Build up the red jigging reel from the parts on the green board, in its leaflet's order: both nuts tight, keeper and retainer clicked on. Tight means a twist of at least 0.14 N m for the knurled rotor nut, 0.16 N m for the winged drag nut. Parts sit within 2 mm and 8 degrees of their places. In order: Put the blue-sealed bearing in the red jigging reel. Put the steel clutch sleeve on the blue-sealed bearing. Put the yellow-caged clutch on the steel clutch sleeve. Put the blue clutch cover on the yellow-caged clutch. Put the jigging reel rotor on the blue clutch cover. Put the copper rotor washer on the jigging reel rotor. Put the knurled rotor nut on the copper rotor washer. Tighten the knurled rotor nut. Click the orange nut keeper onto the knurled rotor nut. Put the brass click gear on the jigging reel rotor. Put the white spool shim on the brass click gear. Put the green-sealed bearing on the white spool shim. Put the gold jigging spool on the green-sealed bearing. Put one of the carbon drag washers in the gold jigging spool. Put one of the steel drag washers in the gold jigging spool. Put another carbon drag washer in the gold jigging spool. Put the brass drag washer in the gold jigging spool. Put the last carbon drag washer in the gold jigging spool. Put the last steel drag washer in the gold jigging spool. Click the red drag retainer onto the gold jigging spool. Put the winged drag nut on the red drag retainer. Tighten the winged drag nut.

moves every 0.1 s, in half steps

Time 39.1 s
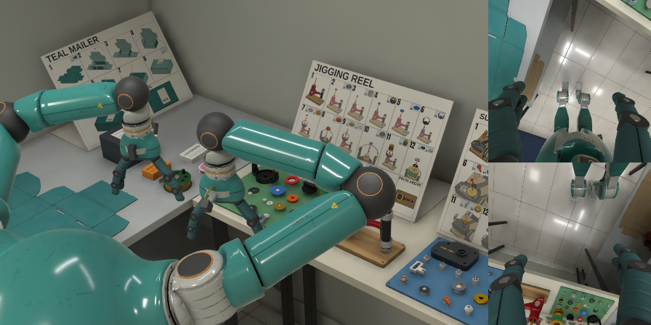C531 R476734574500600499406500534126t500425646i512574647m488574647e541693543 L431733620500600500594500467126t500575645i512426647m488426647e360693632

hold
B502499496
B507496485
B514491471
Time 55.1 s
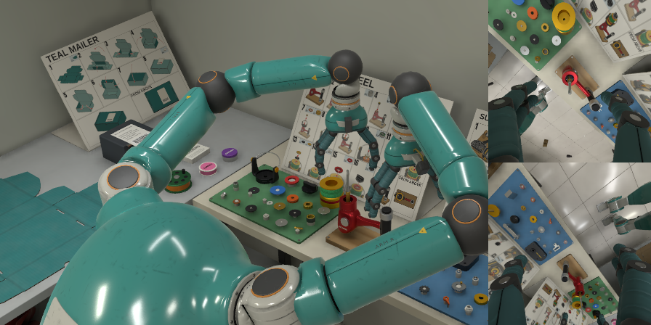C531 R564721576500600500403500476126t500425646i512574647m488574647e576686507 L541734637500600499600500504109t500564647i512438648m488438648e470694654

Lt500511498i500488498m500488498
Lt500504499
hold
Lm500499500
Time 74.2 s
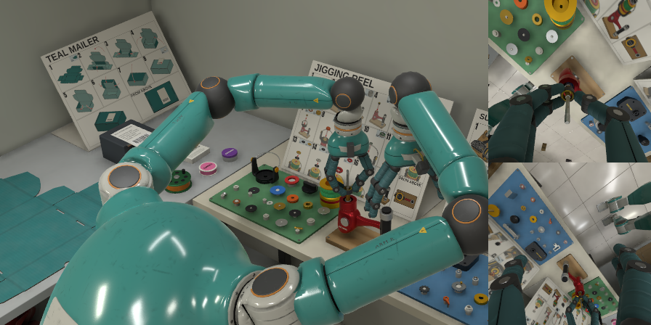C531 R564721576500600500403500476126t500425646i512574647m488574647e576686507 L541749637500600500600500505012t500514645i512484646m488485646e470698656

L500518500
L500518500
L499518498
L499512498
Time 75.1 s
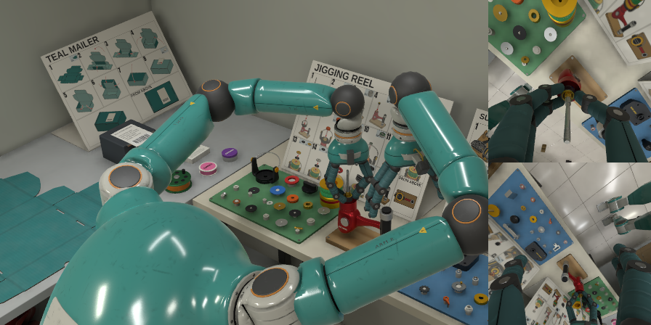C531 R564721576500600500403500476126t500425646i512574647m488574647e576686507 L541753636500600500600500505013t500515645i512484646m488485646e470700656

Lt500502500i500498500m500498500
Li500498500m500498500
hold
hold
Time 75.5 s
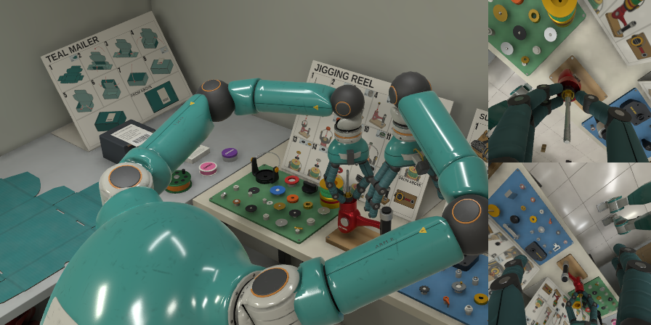C531 R564721576500600500403500476126t500425646i512574647m488574647e576686507 L541753636500600500600500505017t500517645i512482646m488483646e470700656

Lt500501500
Li500501500m500499500
Lt500502500
Li500500501
L500496500t500505500i500496500m500496500
L500480500t500513500i500487500m500487500
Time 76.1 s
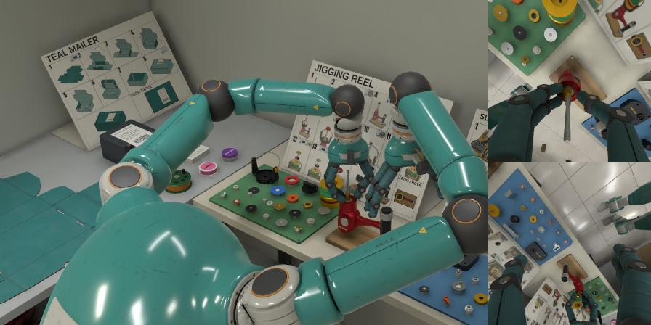C531 R564721576500600500403500476126t500425646i512574647m488574647e576686507 L541753636500600500600500505020t500519645i512482647m488482646e470700656

L500460500t500513500i500487500m500487500
L500436500
L499422503
L489434515t500501500
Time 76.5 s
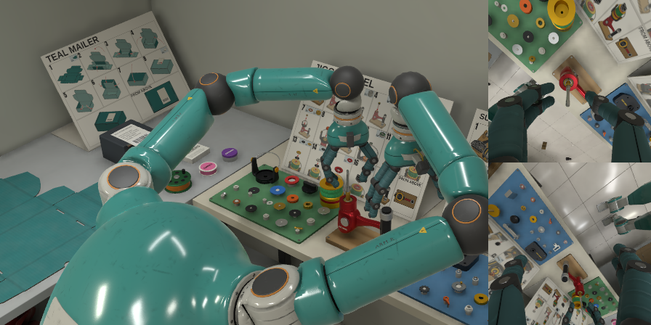C531 R564721576500600500403500476126t500425646i512574647m488574647e576686507 L541740637500600500600500505046t500533645i512469647m488469647e470694655

L476460531
L459502550
L448536565e439510536
L442552572e433520539
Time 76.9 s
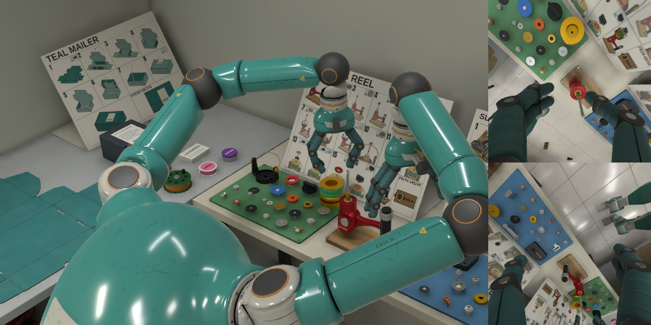C531 R564721576500600500403500476126t500425646i512574647m488574647e576686507 L535738645500600500600500505047t500533645i512469647m488469647e461694660

L443552569e432526535
L443554569e436522529
L443554569e437522525
L444552571
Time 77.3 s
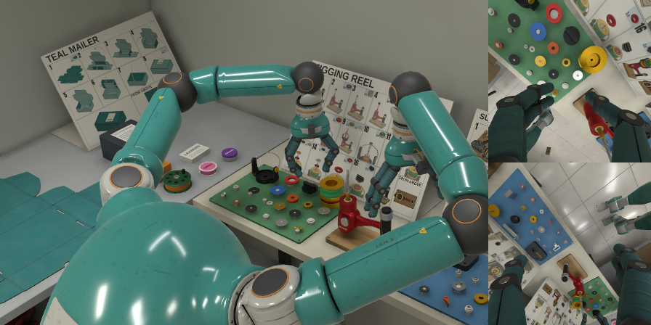C531 R564721576500600500403500476126t500425646i512574647m488574647e576686507 L520751662500600500600500505047t500533645i512469647m488469647e446699666

L444552571
L443552569
L443552569
L449550563
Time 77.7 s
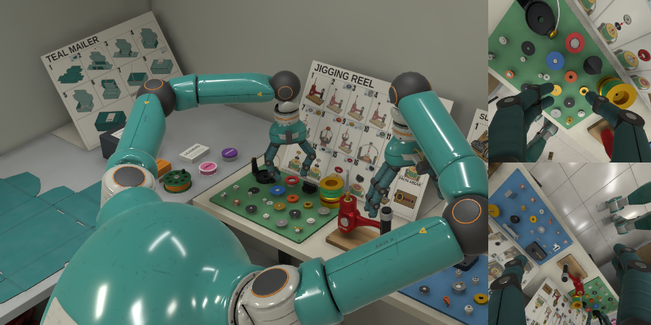C531 R564721576500600500403500476126t500425646i512574647m488574647e576686507 L507762678500600500600500505047t500533645i512469647m488469647e433704669

L456546553
L471542535
L486534518
L496520506
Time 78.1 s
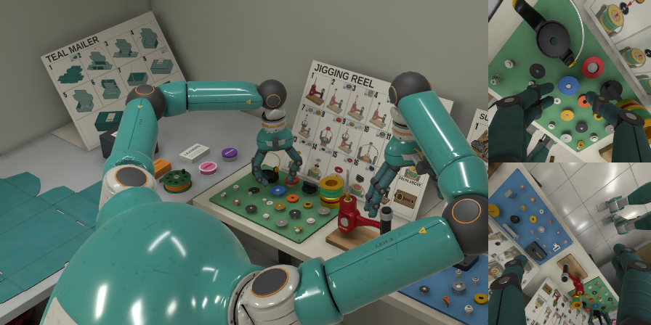C531 R564721576500600500403500476126t500425646i512574647m488574647e576686507 L501772686500600500600500505047t500533645i512469647m488469647e428707670

hold
L502500499
hold
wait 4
L500516500
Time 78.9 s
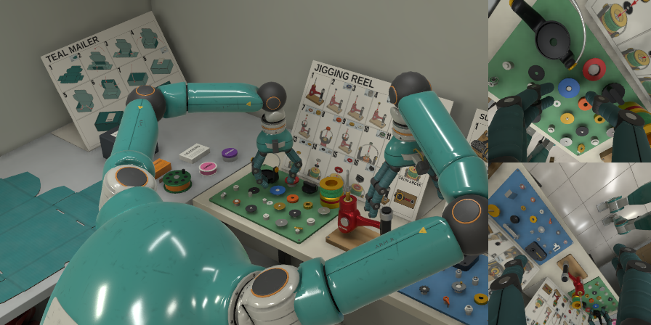C531 R564721576500600500403500476126t500425646i512574647m488574647e576686507 L501773686500600500600500505047t500533645i512469647m488469647e428707670

L500530500
L500532500
L500526500
L500514500
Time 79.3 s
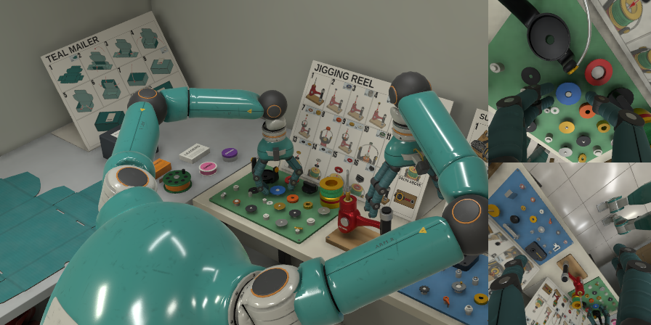C531 R564721576500600500403500476126t500425646i512574647m488574647e576686507 L501779686500600500600500505047t500533645i512469647m488469647e429710670

hold
hold
Lt500496500i500504500m500504500
Lt500495500i500505500m500505500
Lt500495500i500505500m500505500
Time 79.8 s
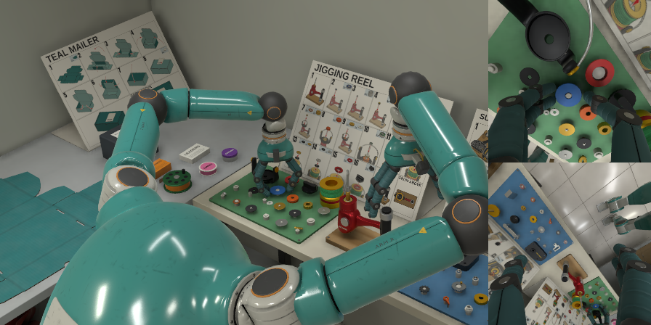C531 R564721576500600500403500476126t500425646i512574647m488574647e576686507 L501779686500600500600500505041t500530645i512471647m488471647e429710670

Lt500495500i500505500m500505500
Lt500495500i500505500m500505500
Lt500499500i500505500m500505500
Lt500498499i500502499m500501499
Lt500494498i500504499m500503499
Lt500490497i500505498m500505498
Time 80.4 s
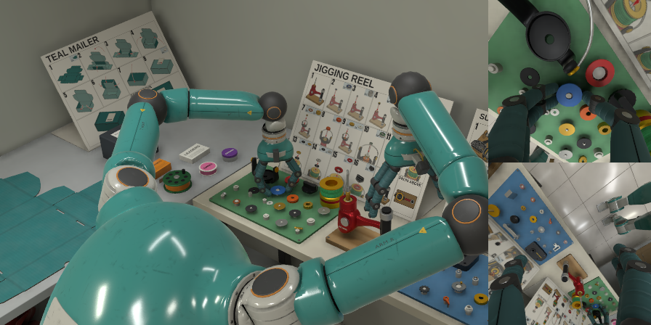C531 R564721576500600500403500476126t500425646i512574647m488574647e576686507 L501779686500600500600500505034t500527645i512475647m488475646e428710670

Li500506498
Li500507498m500506499
hold
hold
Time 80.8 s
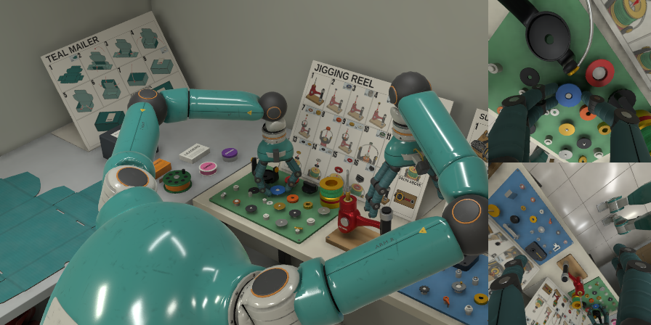C531 R564721576500600500403500476126t500425646i512574647m488574647e576686507 L501779686500600500600500505033t500525645i512475646m488476646e428710670

L500492500
L500482500
L502468499e502482499
L506454493
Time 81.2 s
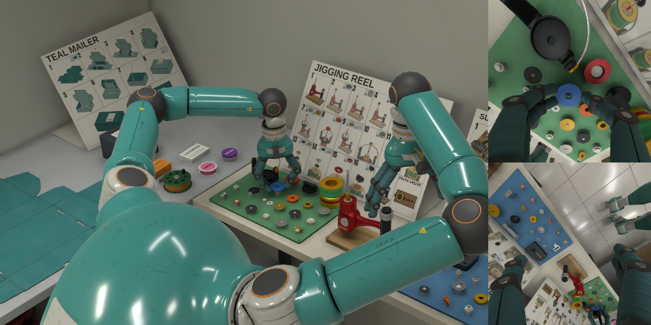C531 R564721577500600500403500476126t500425646i512574647m488574647e576686507 L501775686500600500600500505033t500525645i512475646m488476647e428708670

L514440482
L524428467
L537432447
L548440434
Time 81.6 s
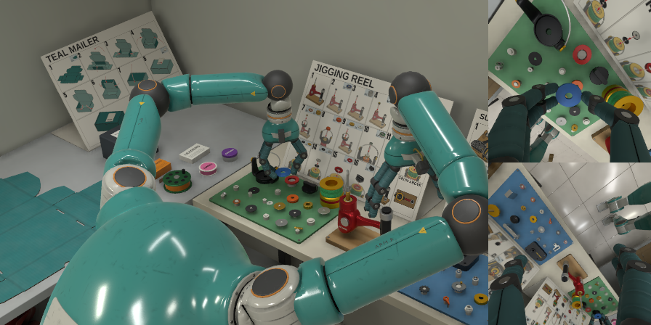C531 R564721576500600500403500476126t500425646i512574647m488574647e576686507 L505763681500600500600500505033t500525645i512475646m488476647e432703669

L552444429
L554446428e557474487
L553448426
L553446426
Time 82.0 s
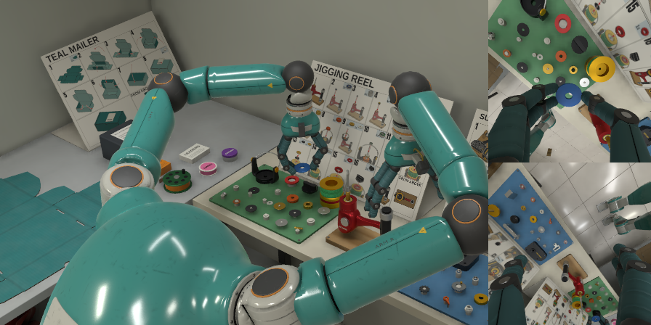C531 R564721576500600500403500476126t500425646i512574647m488574647e576686507 L518749663500600500600500505033t500525645i512475646m488476647e444698667

L552448429
L554446428
L553446426
L553448426
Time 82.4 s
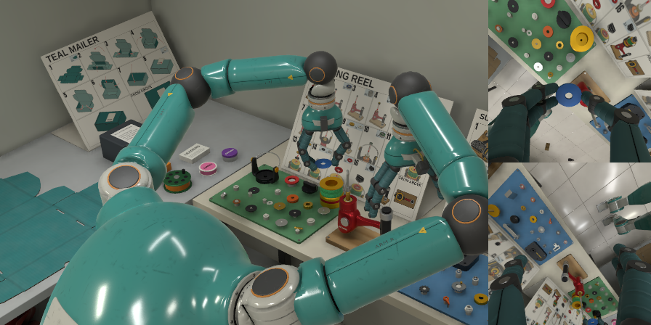C531 R564721577500600500403500476126t500425646i512574647m488574647e576686507 L530737647500600500600500505033t500525645i512475646m488476647e458693661

L548452434
L542460443
L531484458
L518508474
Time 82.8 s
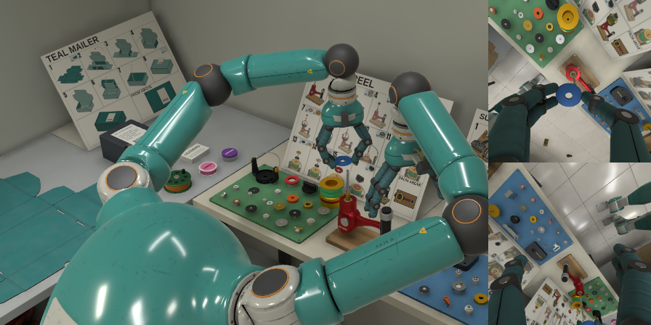C531 R564721576500600500403500476126t500425646i512574647m488574647e576686507 L539729634500600500600500505033t500525645i512475646m488476647e469689653

L506512489
hold
hold
hold
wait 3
